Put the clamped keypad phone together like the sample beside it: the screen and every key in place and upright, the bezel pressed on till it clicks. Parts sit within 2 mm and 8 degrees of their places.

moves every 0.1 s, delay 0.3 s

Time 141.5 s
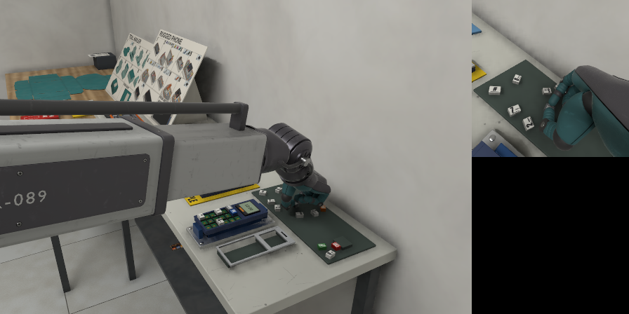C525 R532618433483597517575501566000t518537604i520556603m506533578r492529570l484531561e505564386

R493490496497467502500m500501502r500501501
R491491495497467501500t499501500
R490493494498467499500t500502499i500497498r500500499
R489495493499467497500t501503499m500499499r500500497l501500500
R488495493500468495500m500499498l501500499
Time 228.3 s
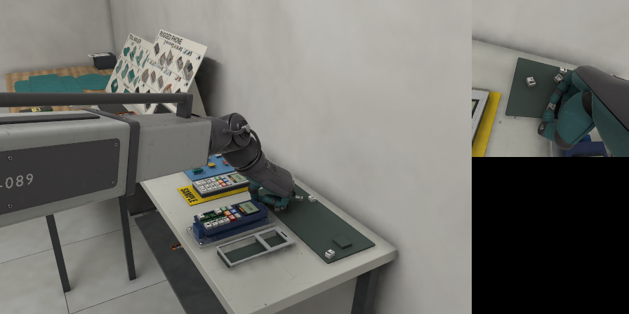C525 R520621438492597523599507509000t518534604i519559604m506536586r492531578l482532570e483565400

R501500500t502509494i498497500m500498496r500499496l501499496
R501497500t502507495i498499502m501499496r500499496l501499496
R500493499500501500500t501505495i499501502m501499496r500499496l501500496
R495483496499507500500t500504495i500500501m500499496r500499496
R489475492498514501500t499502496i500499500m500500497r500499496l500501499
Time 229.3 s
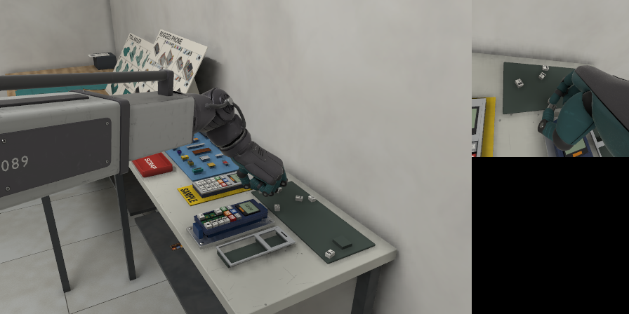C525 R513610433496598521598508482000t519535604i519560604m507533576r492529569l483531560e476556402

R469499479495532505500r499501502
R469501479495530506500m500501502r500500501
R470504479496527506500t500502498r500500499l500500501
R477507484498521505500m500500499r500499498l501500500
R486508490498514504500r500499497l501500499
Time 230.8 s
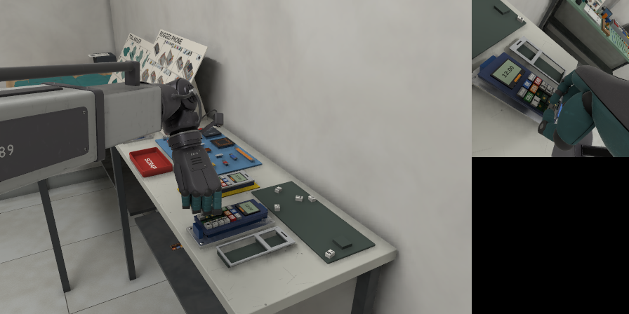C525 R486612415497599510546510412000t518535604i519560604m506534580r491530573l483531565e462554410

R502500502
hold
Rr500500498
Rt500502498i501497499m500500499l501500500
Rm500500498r500500497l501500499
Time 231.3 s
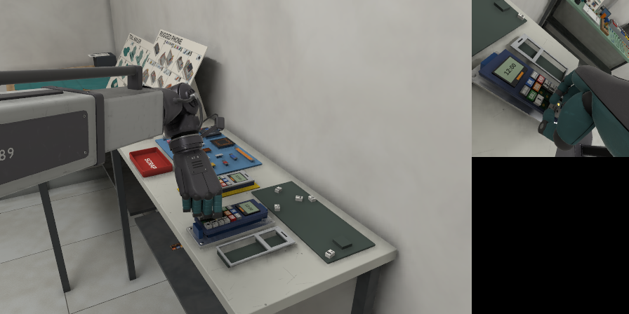C525 R486614415497600509545509411000t518535604i519560604m506534580r491530573l483531565e462556411

Rt500502499m500500499r500500498
Rt500501500i500499500r500500499l500500501
Rt500499500i499500500m500500501r500500501l500500501
Ri499501500
Rt500498500m500500501
Rt500498500i500501500
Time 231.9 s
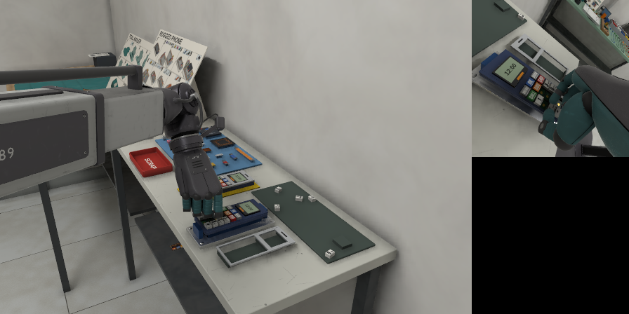C525 R486614415497600509545509411000t518535604i519560604m506534579r492530572l483531563e462556411

Rt500498500i500502500
hold
Ri500502500
R503496501
R507492502
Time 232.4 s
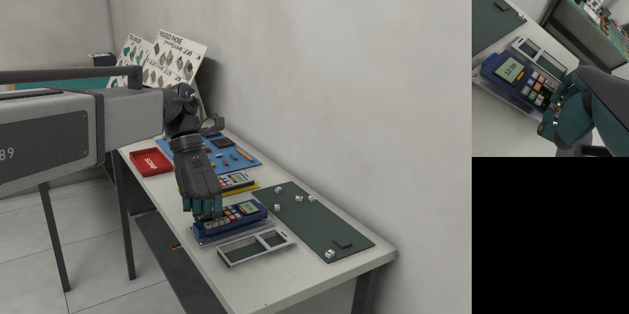C525 R486614415497600509545509411000t518533604i518562605m506534580r492530573l483531564e462556411

R517490506502499497500m500501503r500500502l500501502
R527491511503499495500r500501503l500500504
R536494516504499494500i500499500m500501503l500500504
R542496518504498494500m500501503r500501503l500500504
R544498518504498494500m500501503
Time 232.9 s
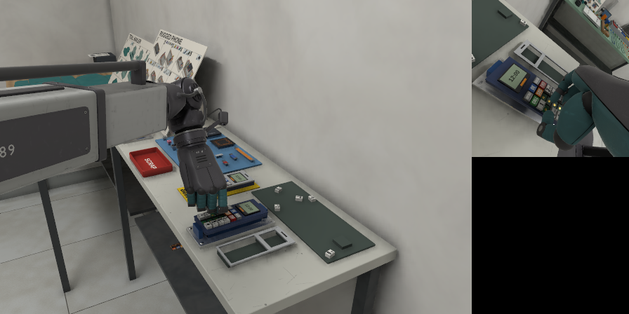C525 R490611417499599510546510412002t518532604i518564605m506534580r492530573l483531564e464554412

R543499519504498493500m500501503l500501502
R543500519505498493500l500501502
R543502518505498493500m500501502
R544504518505498493500
R542506518505498494500
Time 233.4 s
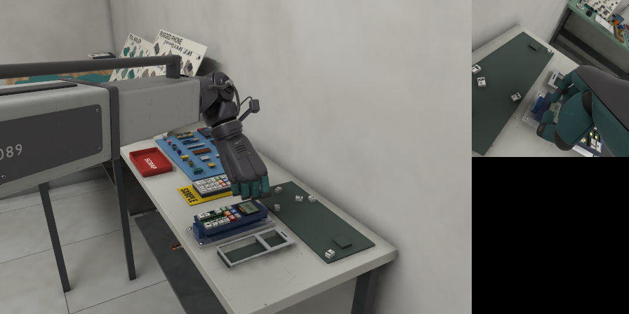C525 R512609427509598517550510414002t518532604i518563605m507535585r492531578l482531569e479553419

R540509517505498494500
R535513515505498493500
R524515509505498493500
R512515504505498494500
R504509501
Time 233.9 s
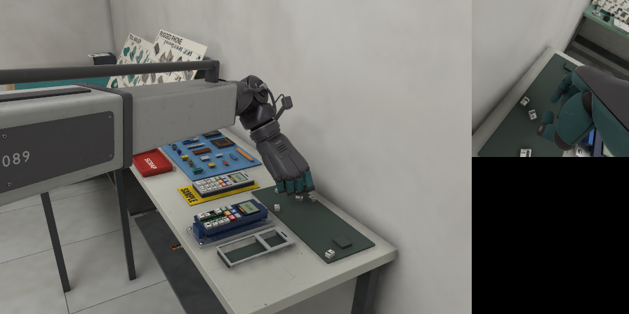C525 R535612438519595526554512417002t518532604i518563605m507536587r492531578l482532570e494557426

hold
hold
R503504501t500498500i500502500
R506508503t500497500
R505509502500501500500i499502500
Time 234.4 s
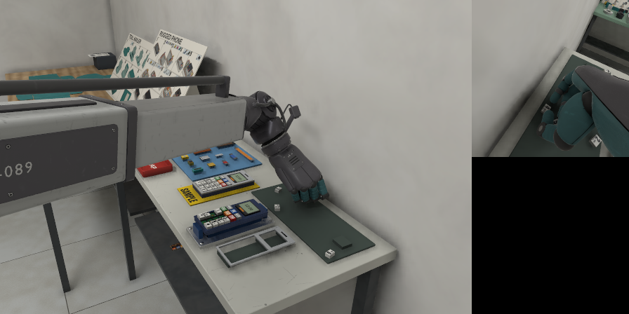C525 R542617441525591532557513419002t518532604i518563605m507536587r492531578l482532570e497564425

R503507501
R501504500
hold
hold
Ri500501501
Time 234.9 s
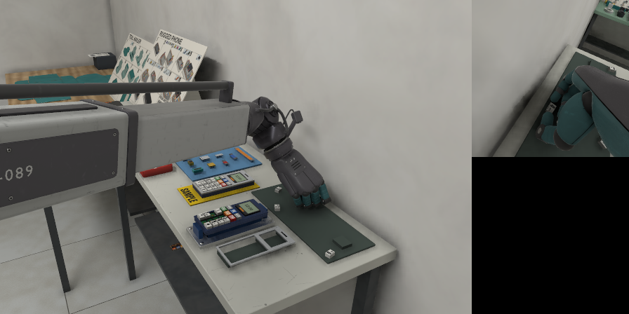C525 R544621442526591532556513418006t518530604i518565605m507536587r492531578l482532570e499567427

Rt500502500i500499500
Rt500505500i501496500
hold
R501500500i501496500
Rt500502500i500498500
Rt500501498i500497498m500500499
Rt501508495i502490494m500499496r500499496l501500497
Rt502513492i503485490m500498496l501499496
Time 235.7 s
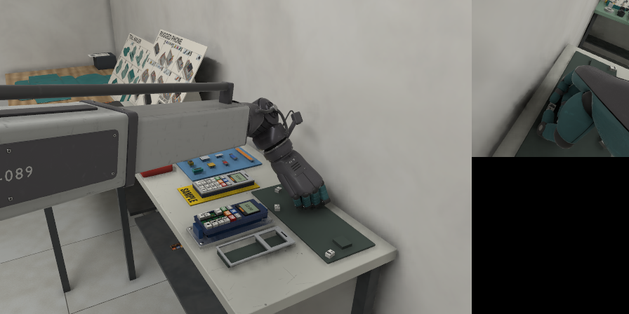C525 R544621442526591532556513418000t518534604i519562605m507536587r492531578l482532570e499567427

Rt501512494i502488493m500498496r500499496l502499496
Rt501513494i501489495m500498496r500499496l502499496
R501500500t501510495i501491496m500498496r500499496l502500496
R501497500t500509495i500493497m500499496r500499496l501499496
R500493499500499500500t500507495i501495497m500499496r500499496l501499496
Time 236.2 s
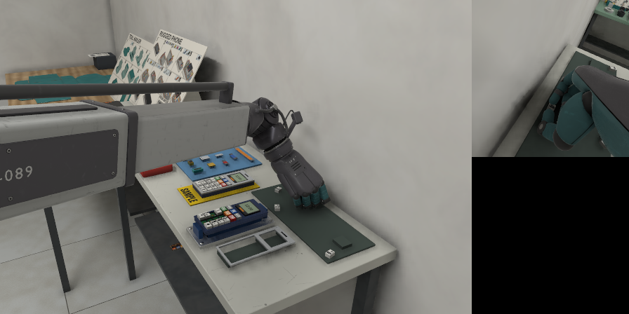C525 R544621442526591532556513418000t518534604i520558603m507535583r492530575l483531566e499567427

R497486497500493501500t499505496i500497499m500499496r500499496l500499496
R494482495499485501500t499503496i500498499m500499496r500499496l500500498
R490483493498476502500t500502497m500500497l500501500
R487486491498470503500t500501498i500499500m500501499r499501498l500501502
R485490490498467503500i500499500m500501502r499501501l500501504
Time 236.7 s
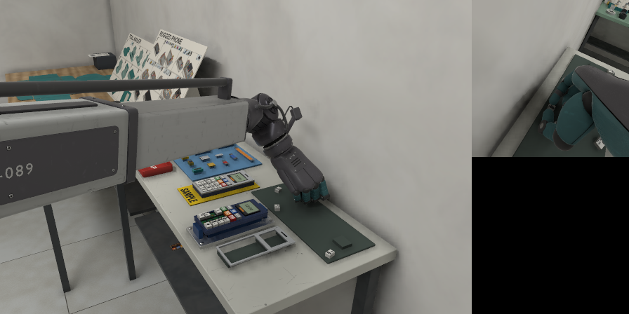C525 R543617442524591533560513421000t518535605i519559604m507533577r492529570l484530560e498564425

R483493490497466502500t500500499m500501505r499501502l500501505
R483494491497466502500m500501506r500501503l500501506
R483495491497466502500m500501505r500501503
R482496490496465501500m500501504r500501502l500501504
R482497490496465500500t500501498m500501502
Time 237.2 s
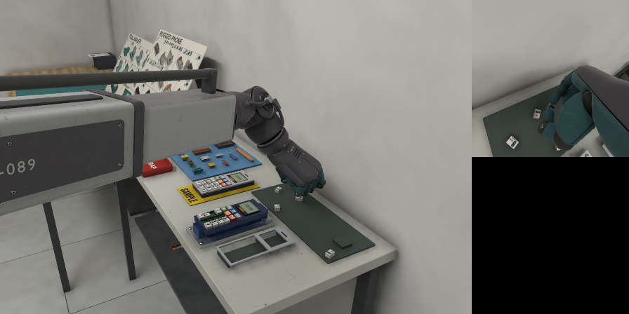C525 R534610437500594535592513464000t518535604i519560604m507533577r492529570l483531562e493556406

R482498491496466500500m500501500r500500499l500500501
R481499492496466500500t500502498m500500499
R481499492496465500500i501497499m500499498r500499497l501500499
R481499492496465500500t500503498i501496498m500499497r500499496l501500498
R480499491497465500500m500499496r500499496l501500497
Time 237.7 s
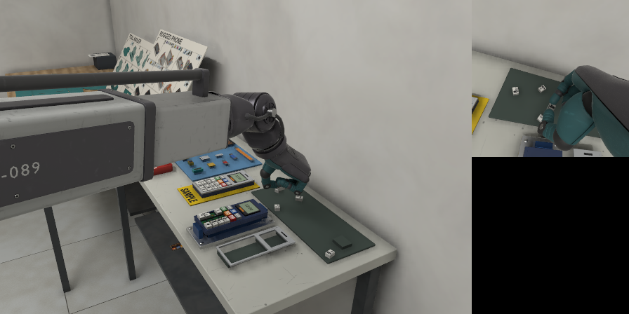C525 R523608432480596521595514528000t518534604i519560604m507535582r492531574l483532566e492553391

R480500491497465499500i500497498r500499496
R480500492497465498500t500502498i500498499r500500497
R479500492497465498500t499501499i500499500m499500500r500500499l501500501
R479501491498466498500m500500502l500500502
R479501491498466498500r500500501l500500503
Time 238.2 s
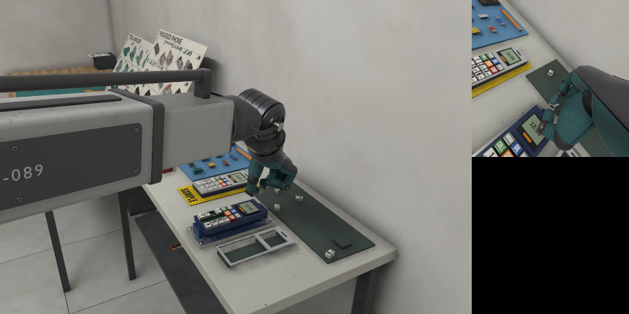C525 R511607426477597499558515580000t518535604i519559604m507534578r492530571l483531562e493551384

R478501491498465498500m500501503r500500501l500500503
R478502491499465497500r500500501l500500503
R479503491499468498500t500500499m500501502r500501501
R479503491499471498500l500501502
R482505491499478499500m500500502r499500501l501501502
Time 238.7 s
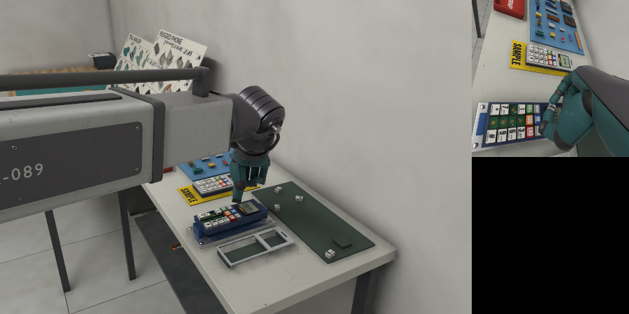C525 R500608421490598484497516599000t517535604i519560604m507534579r492530571l483531564e493550383

R487507493499485500500t500502498m500500501
R493505497500492500500i500498499m500500499r500500499l501500500
R498502499m500500498r500500497l501500499
Rm500500497
Rr500499497l501500499
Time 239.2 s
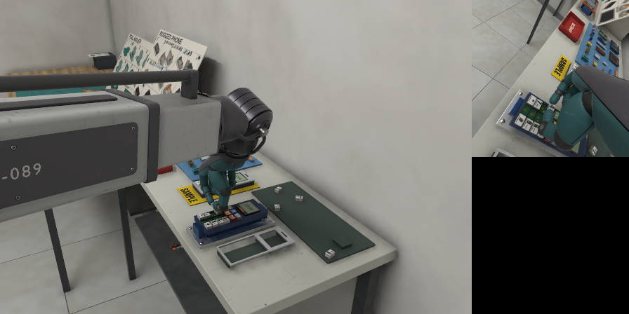C525 R490610416503598482453518586000t517534604i519560604m507534582r491530574l482531566e489552384

R501500500499500501500
R501501500500501505500
R502502500500502509500
R502503500500501510500
R502503500500501509500
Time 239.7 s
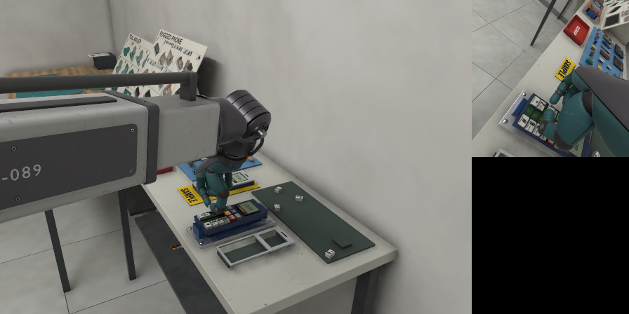C525 R489610416503598481450518585000t518535604i519560604m507534579r492530572l483531564e489552384

R501503500500501506500
R501504500
R501504499
R501504499
R500502499
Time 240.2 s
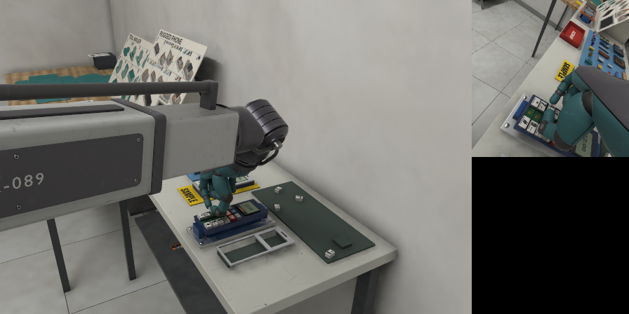C525 R489612416488598482450510586000t518535604i519560604m507534579r492530571l483531564e495556385

R500501498
hold
hold
hold
Rt500501499i500499499r500500499
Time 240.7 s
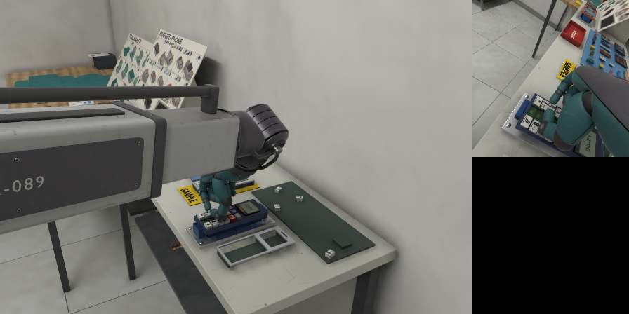C525 R489613415488598482450510586000t517535604i519560604m507534579r492530571l483531564e495557384

Rt499500500i500499500r500500499l500500499
Rt500499500i500501500r499500500l499500500
Rr499500500l500500501
Rt501498500i500502500r500500501l501500501
Rt500498500r501500500l501500500
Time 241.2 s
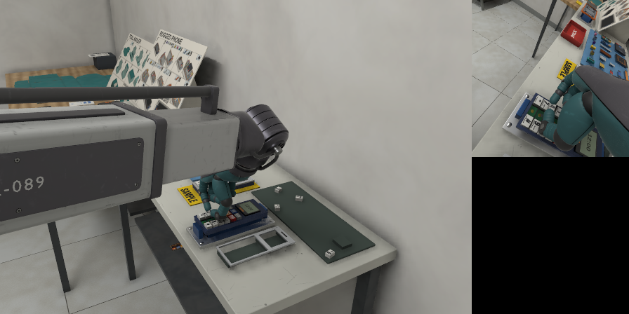C525 R489613415488598482450510586000t517535604i519560604m507534579r492530571l483531564e495557384

Ri499503501
Ri500502501
R502498500m500500501r499500500l500500501
R503493501i500501500m500500502r499500502l500500502
R507491502500504500500m500501503r499501503l500500504
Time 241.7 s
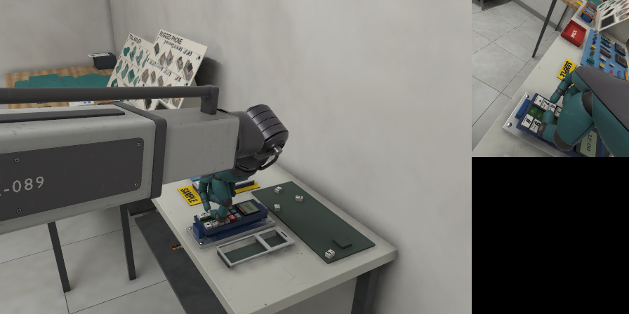C525 R489613415488598482450510586001t517533604i518562605m507534579r492530572l482531564e495557384

R512491504500511500500m499501505r500501503
R516493506501519500500m499501505r500501503l500501505
R517496506501527499500m499501504r500501503l500501502
R517497506501531499500m500501503l500501502
R517498506501532499500l500501502
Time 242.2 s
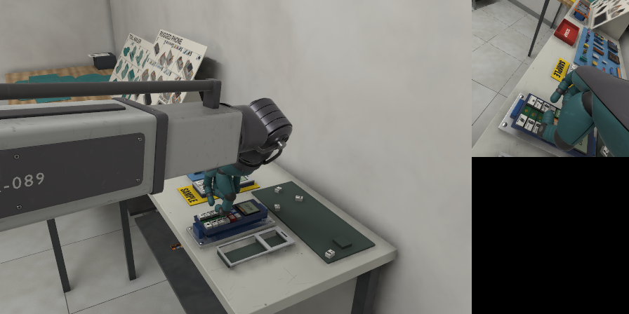C525 R491610416486598483457510590002t517532604i518564605m507535582r491530575l482531567e497554384

R518499506501533499500i500499500
R518500506501533499500
R517500506501533498500
R516500506501533498500
R516500506501533498500
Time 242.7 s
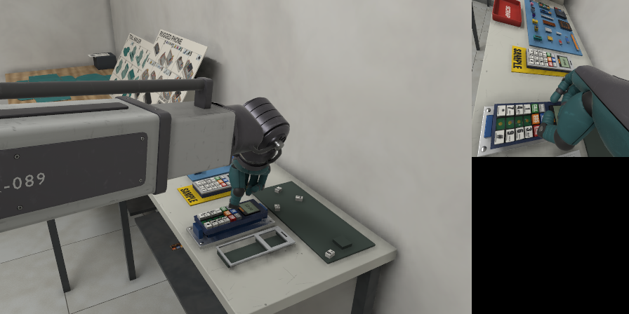C525 R501608420480598493513510599003t517532604i518564605m506536586r491531578l482532570e493553378

R517501506500533498500
R517502507500533499500
R517503507500533499500
R516503507500533498500
R516504507500533498500
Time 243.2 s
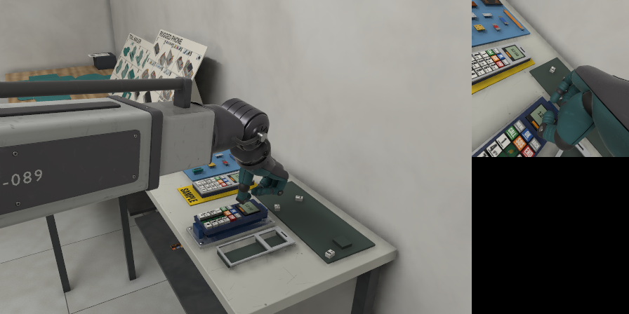C525 R510609424481598506569509572002t517532604i518563605m506536586r491531578l482532570e486553380

R515506507500532498500
R514508506499531499500
R512511505499526499500
R509515504499518499500
R505513502499511499500
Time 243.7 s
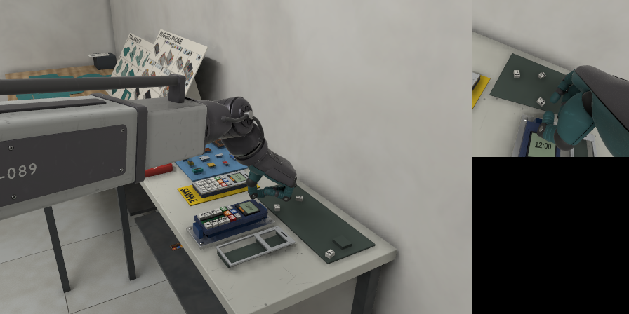C525 R519611428490598516598508517002t517532604i518563605m506536586r491531578l482532570e483555392

hold
R501501500500501500500
hold
hold
R501504504500501500500
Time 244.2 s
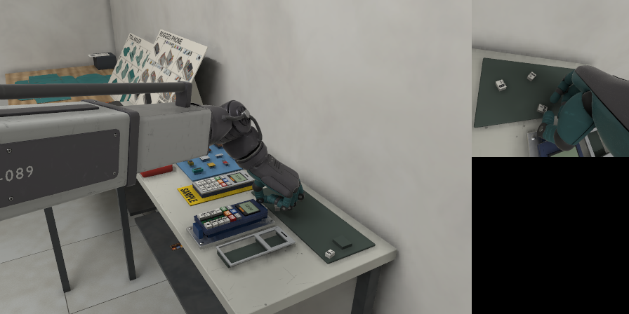C525 R523617429496599517599506487002t517532604i518563605m506536586r491531578l482532570e483560401

R502507507
R502508505
R501507502
hold
hold
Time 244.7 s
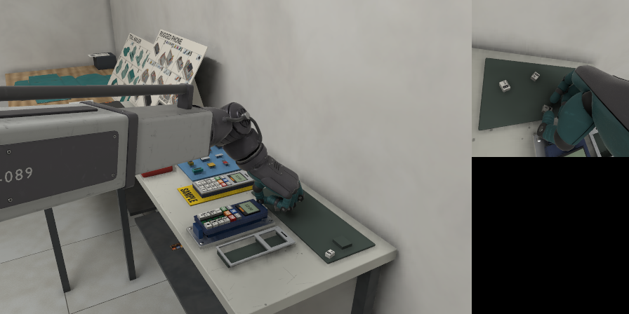C525 R523619431496599517599506486002t517532604i518563605m506536586r491531578l482532570e483562403

hold
Rt500503500i500496499
Rt500505500i500495499
Ri501495499
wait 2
Rt500501500
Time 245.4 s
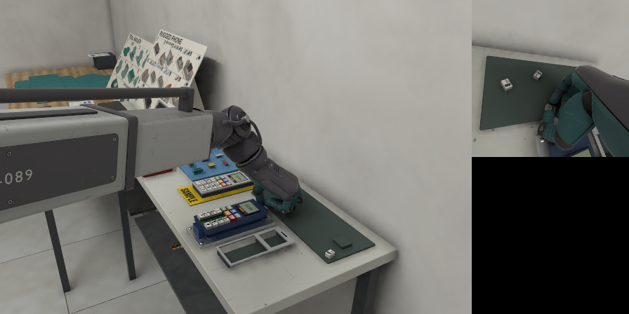C525 R523620432496599517599506486000t517534604i518561604m506536586r491531578l482532570e484563404

Rt501503497i501493496m500500499r500499498l501500499
Rt502510493i502488492m500498496r500499496l501499497
R501498499t502512492i503487491l502499496
R500495499t501510494i502491494m500498496r500499496l502499496
R500492499500496501500t500509495i501492496m500498496r500499496l502500496
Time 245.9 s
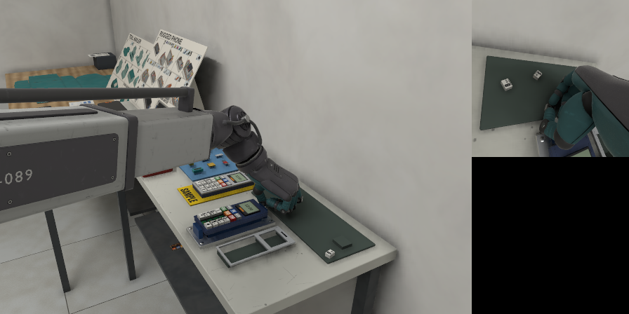C525 R523620432496599517599506486000t517538604i519557603m506536586r491531578l482532570e484563404

R500489499500490501500t500507495i501496499m500498496r500499496l502500496
R500489499500482501500t499506495i500498500m500499496r500499496l501499496
R499489498499473501500t500504496i499500501m501499496r500499496l501499496
R498490498499468501500r500499496l500500498
R497491497499467502500t500502497i500499500m500501498r500500497l500501500
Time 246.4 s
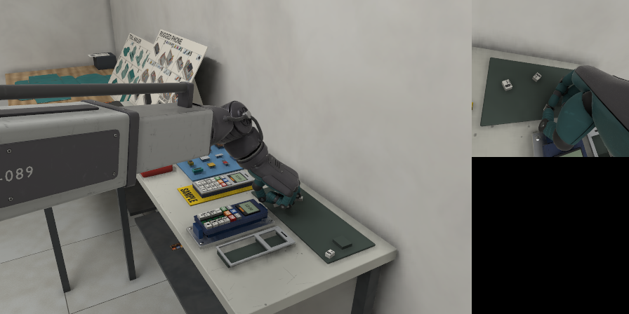C525 R522617431494598516599507493000t518536606i521554602m506533580r492530573l483531564e484560401

R495492496499467502500t499501498m500501501r500501499l500501503
R494493496499467501500t499500499m499502503r500501502l500501505
R494494496499467501500m500501505r500501503l500501505
R493495496499466502500t500499500m500501505r499501503l500501505
R492496495499466502500m500501504r499500502l500501504
